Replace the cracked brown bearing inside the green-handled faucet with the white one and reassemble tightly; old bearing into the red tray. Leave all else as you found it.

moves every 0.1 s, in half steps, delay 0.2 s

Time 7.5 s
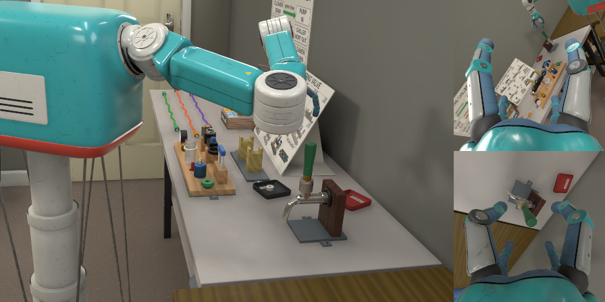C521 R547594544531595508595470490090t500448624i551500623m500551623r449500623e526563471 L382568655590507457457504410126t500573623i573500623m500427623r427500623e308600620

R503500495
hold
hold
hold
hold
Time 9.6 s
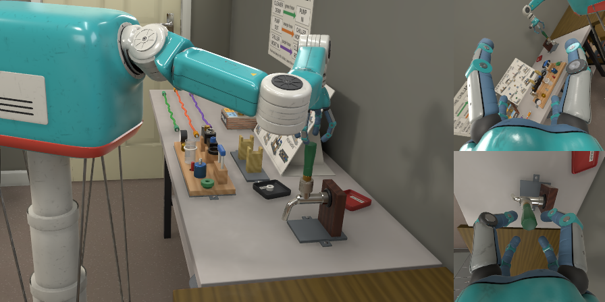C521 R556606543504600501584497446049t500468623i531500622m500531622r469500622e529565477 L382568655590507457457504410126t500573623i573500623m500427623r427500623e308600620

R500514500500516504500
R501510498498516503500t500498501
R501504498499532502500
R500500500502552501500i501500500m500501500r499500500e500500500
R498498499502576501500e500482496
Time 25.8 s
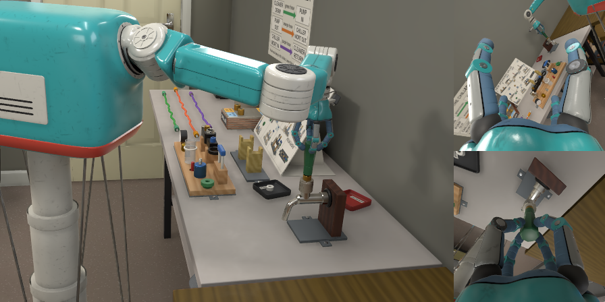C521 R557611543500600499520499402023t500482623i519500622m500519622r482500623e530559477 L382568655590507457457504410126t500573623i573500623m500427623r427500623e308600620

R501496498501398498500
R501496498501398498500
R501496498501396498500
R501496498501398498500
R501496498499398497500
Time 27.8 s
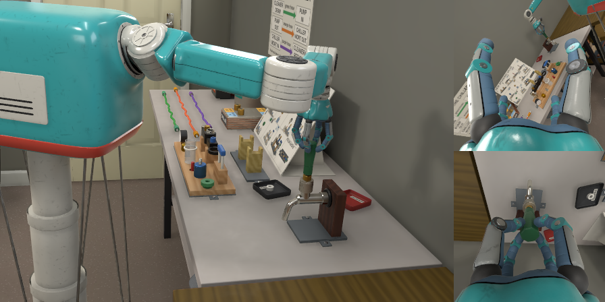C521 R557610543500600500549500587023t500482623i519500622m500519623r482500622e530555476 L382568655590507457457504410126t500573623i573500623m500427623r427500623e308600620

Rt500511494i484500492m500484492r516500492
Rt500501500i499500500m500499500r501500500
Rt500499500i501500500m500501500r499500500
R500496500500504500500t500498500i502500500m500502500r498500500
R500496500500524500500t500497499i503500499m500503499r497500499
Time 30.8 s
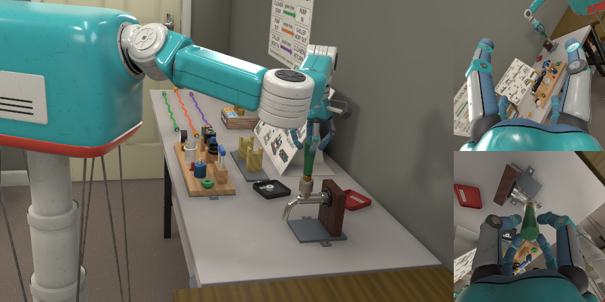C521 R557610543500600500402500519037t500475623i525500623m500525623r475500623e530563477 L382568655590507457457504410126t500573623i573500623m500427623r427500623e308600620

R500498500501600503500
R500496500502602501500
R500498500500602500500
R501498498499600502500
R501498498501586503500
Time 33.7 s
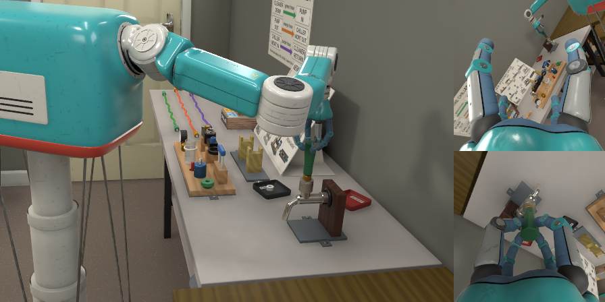C521 R557610543500600500472500596024t500481622i519500623m500519623r481500623e530565477 L382568655590507457457504410126t500573623i573500623m500427623r427500623e308600620

R499496497499398497500t500515492i478500488m500479488r521500488
R499496497498398499500
R498496499498396499500t500516492i477500487m500477487r523500487
R499496497501398498500t500518490i474500485m500475485r525500485
R499496497501396498500t500515492i478500488m500479488r521500488
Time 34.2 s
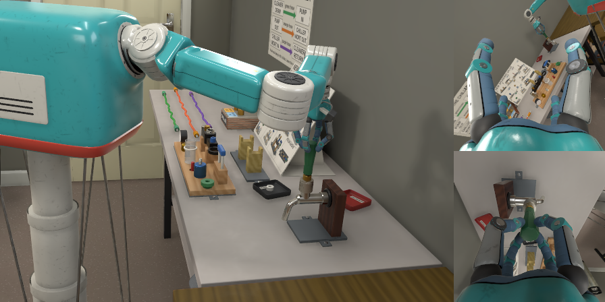C521 R557610543500600500403500524024t500481623i519500623m500519622r481500623e530563477 L382568655590507457457504410126t500573623i573500623m500427623r427500623e308600620

R499496497498396499500
R501496498498398499500t500517491i476500486m500476486r524500486
R501496498501398498500t500519490i473500484m500474484r527500484
R499496497501398498500t500520488i472500482m500472482r528500482
R499496497499398497500t500521488i471500481m500471481r529500481e502486501
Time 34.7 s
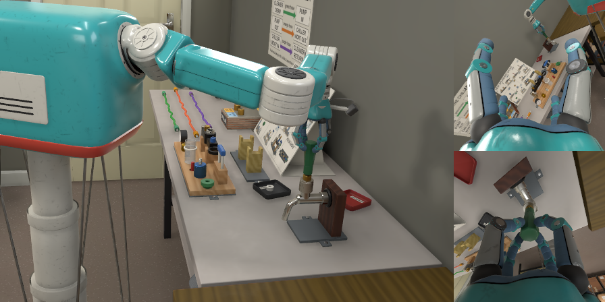C521 R557610543500600500425500434024t500481623i519500622m500519622r481500623e530561476 L382568655590507457457504410126t500573623i573500623m500427623r427500623e308600620

R501496498499398497500
R501496498500396500500
R501496498500398500500
R501496498499398497500
R499496497499396497500
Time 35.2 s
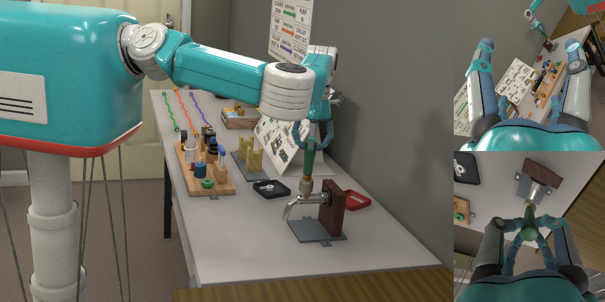C521 R557610543499600500501500400024t500481622i519500622m500519622r481500622e530558476 L382568655590507457457504410126t500573623i573500623m500427623r427500623e308600620

R499496497501398498500
R501496498500396500500
R501496498498396499500
R500496500499398497500
R500496500501398498500
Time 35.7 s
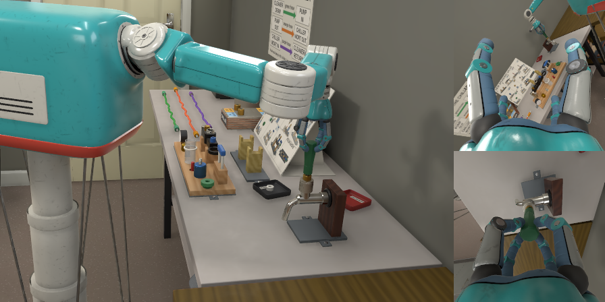C521 R557610543500600500583500444024t500481622i519500622m500519622r482500622e530557476 L382568655590507457457504410126t500573623i573500623m500427623r427500623e308600620

R501496498500398500500e499492497
R500496500500398500500
R500496500499398497500
R499496497501396498500
R498494499500400500500
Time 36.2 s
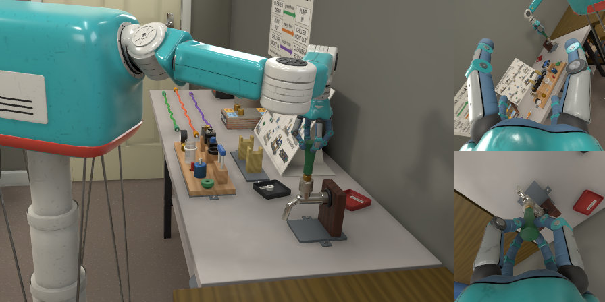C521 R557610543500600500594500535024t500481622i519500622m500519622r482500622e530556476 L382568655590507457457504410126t500573623i573500623m500427623r427500623e308600620

R500494500498414499500
R500492500501432498500
R498492499501462498500
R499494497500488500500
hold
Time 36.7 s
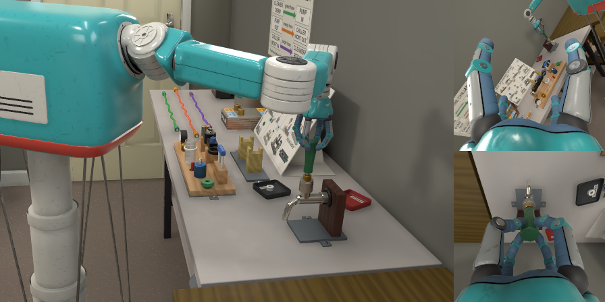C521 R557609543500600500549500587024t500482622i519500622m500519622r482500622e530555476 L382568655590507457457504410126t500573623i573500623m500427623r427500623e308600620

R500496500
hold
hold
R498488499500504500500
R499478497500510500500
R501472494499522497500
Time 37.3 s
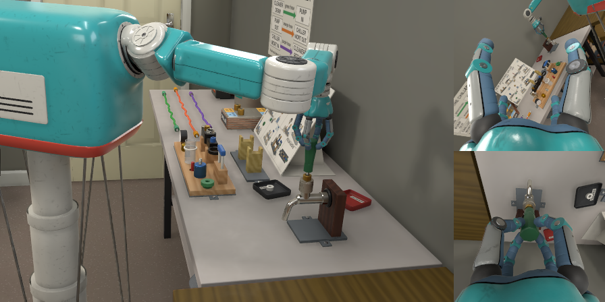C521 R557607543500600500551500586024t500482622i519500622m500519622r482500622e530555476 L382568655590507457457504410126t500573623i573500623m500427623r427500623e308600620

R506474487501530494500e493496489
R512492479504532486500e484510476
R516510470504532479500e477536472
R519522465504528474500e472544469
R520530463505526473500
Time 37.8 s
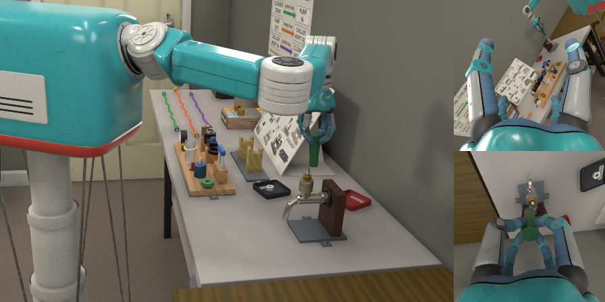C521 R560606538513599501572490569024t500482622i519500622m500519622r482500622e527558472 L382568655590507457457504410126t500573623i573500623m500427623r427500623e308600620

R521538461507526474500
R522542460509528477500e459548468
R525548459510530483500e457570479
R525554459511530490500e459562482
R525558459511532497500
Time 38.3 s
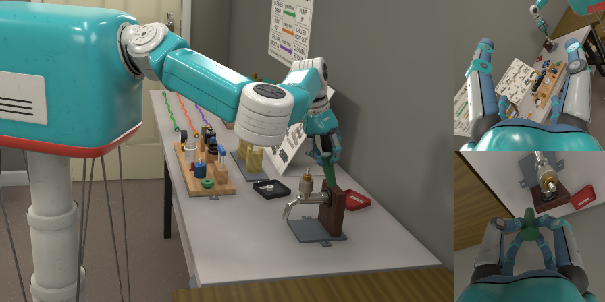C521 R567618527533594502583470547024t500482622i519500622m500519622r482500622e517571464 L382568655590507457457504410126t500573623i573500623m500427623r427500623e308600620

R525558459510532503500
R525556463509530512500
R522556467509530520500i471499482m501472482r529499481
R519554472507528523500
R516552477505526526500
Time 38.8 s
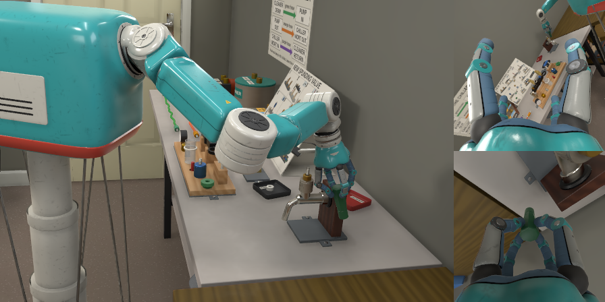C521 R573634517524597501596476518024t500482622i519500622m500519622r482500622e512580463 L382568655590507457457504410126t500573623i573500623m500427623r427500623e308600620

R513550482502526527500i471499482r529499481
R511550486502526524500i471499482r529499481
R509546489502528520500i471499482r529499481
R504540493501532514500i471499482m501472482r529499481
R502530497500532507500i471499482m501472482r529499481
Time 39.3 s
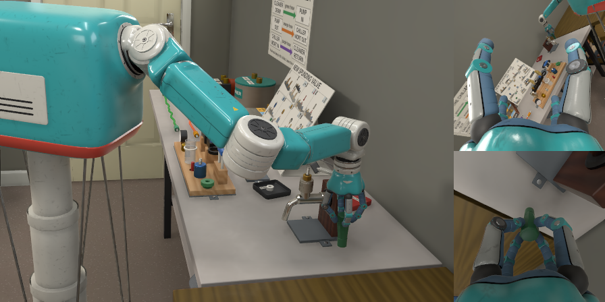C521 R576647513503600500600497494024t500482622i519500622m500519622r482500622e516585471 L382568655590507457457504410126t500573623i573500623m500427623r427500623e308600620

R501520498501528503500i471499482m501472482r529499481
R498516499500516500500i471499482m501472482r529499481
R498514499i471499482m501472482r529499481
Ri471499482m501472482r529499481
R498504499500500500500i471499482m501472482r529499482
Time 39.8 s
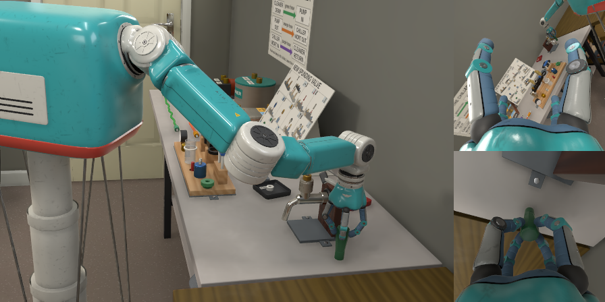C521 R576653512500600500597500475024t500482622i519500622m500519622r482500622e517589473 L381568655590507457457504410126t500573623i573500623m500427623r427500623e308600620

Ri471499482m501472482r528499482
Ri471499482m501471482r529499482
Ri471499482m501471482r529499482
Ri471499482m501472482r529499482
Ri471499482m501472482r529499482
Ri471499482m501472482r529499482
Rt500516491i477499487m501478487r523499487
Rt500506498i492500497m500492497r508500497
R501502498t500499500i501500500m500501500r499500500
Rt500498500i502500500m500502500r498500500
R500500500t500497500i503500500m500503500r497500500
Rt500496500i503500500m500503500r496500500
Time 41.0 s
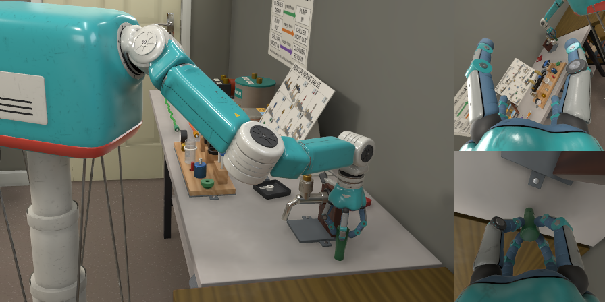C521 R576653512500600500597500475028t500480623i521500623m500521623r480500622e517589473 L382568655590507457457504410126t500573623i573500623m500427623r427500623e308600620

R499496497t500495500i505500500m500505500r495500500
R499484497500504500500
R500472500500510500500
R500462500500520500500m500501501r498500501
R499454502501530498500
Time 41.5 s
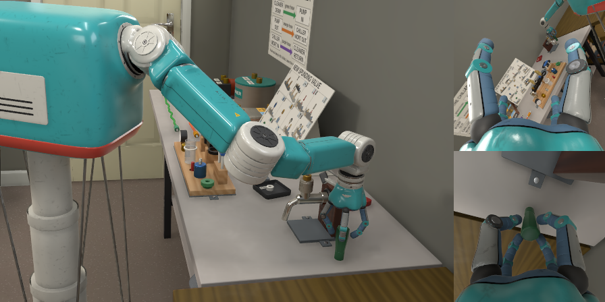C521 R576651512500600500596500471038t500474623i526500623m500526622r475500622e517588473 L382568655590507457457504410126t500573623i573500623m500427623r427500623e308600620

R494448506502534492500e489498487
R489448510503532488500e483502485
R486452515504530481500e480504483
R486456519505528477500e478506482
R484460523506526475500e478512487
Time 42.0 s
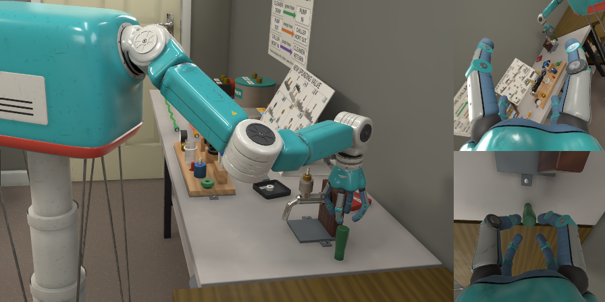C521 R574638515510600501583492445039t500474623i526500623m500526623r473500623e514587469 L382568655590507457457504410126t500573623i573500623m500427623r427500623e308600620

R481462524506526475500
R479462527506526478500
R479462531509528482500
R478464533510530487500
R477464535510530495500
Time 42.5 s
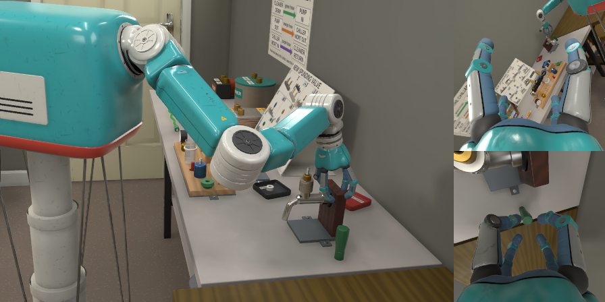C521 R570627522531595501564480426039t500474623i526500623m500526623r473500623e509590467 L382568655590507457457504410126t500573623i573500623m500427623r427500623e308600620

R475464537512530500500e520496517
R476464539511530505500e533474511
R476470539509528512500e542466516
R476474539509528520500e542468523
R478480536507528523500e541470525
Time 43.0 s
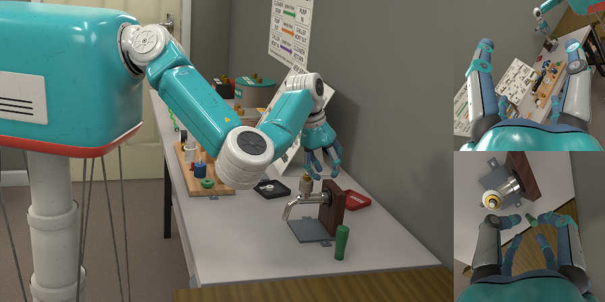C521 R564619532532595501542486410039t500474623i526500623m500526623r473500623e516587471 L382568655590507457457504410126t500573623i573500623m500427623r427500623e308600620

R482486529505526526500e538468523
R484492526502526527500e533470522
R488500521503526525500e526472518
R491512515504528521500e519478511
R494520510501530517500e514482508
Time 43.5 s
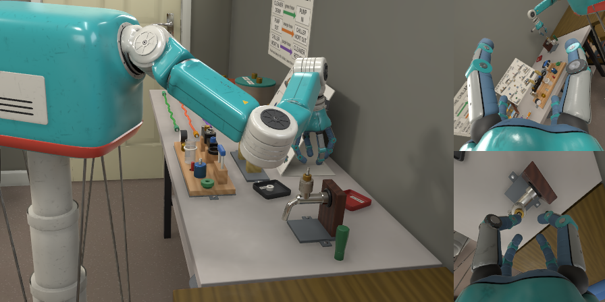C521 R558616541508600500517499402039t500474623i526500623m500526623r473500623e525579477 L382568655590507457457504410126t500573623i573500623m500427623r427500623e308600620

R497532505501532510500e506486501
R499540502501534503500
R498540499500530500500
R500534500502526501500
R501524498502514501500
